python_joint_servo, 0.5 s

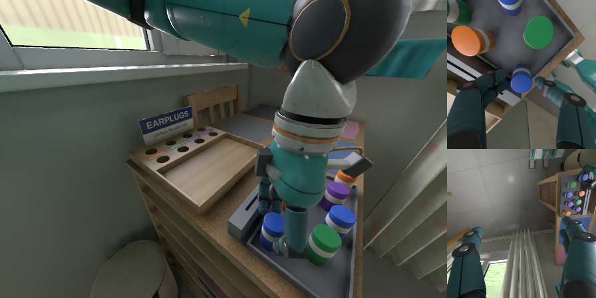R joints 118 74 -70 88 -64 114 137, 428 -270 465, 0 0 -100, 0 100 0, 126, tips 0 -75 146, 12 74 147, -12 74 147. L joints 81 50 -86 124 -106 77 -44, 323 107 57, 0 0 -100, -73 -68 0, 44, tips 0 31 145, 12 -30 146, -12 -29 146. Torso joints 480. Base. Head 46 31. Camera 171 64 278, 59 61 -52, 72 -70 0
right.servo_j([2.056, 1.290, -1.227, 1.540, -1.119, 1.989, 2.389])
right.gripper.move(0.126)
right.move_thumb(0.000, -0.075, 0.146)
right.move_index(0.012, 0.074, 0.147)
right.move_middle(-0.012, 0.074, 0.147)
left.servo_j([1.407, 0.875, -1.498, 2.168, -1.849, 1.342, -0.772])
left.gripper.move(0.044)
left.move_thumb(0.000, 0.031, 0.145)
left.move_index(0.012, -0.030, 0.146)
left.move_middle(-0.012, -0.029, 0.146)
torso.move(0.480)
base.move(0.000, 0.000, 0.000)
head.move(0.799, 0.550)

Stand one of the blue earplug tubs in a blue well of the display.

left.gripper.move(0.026)
left.move_thumb(0.000, 0.021, 0.145)
left.move_index(0.012, -0.022, 0.146)
left.move_middle(-0.012, -0.020, 0.146)
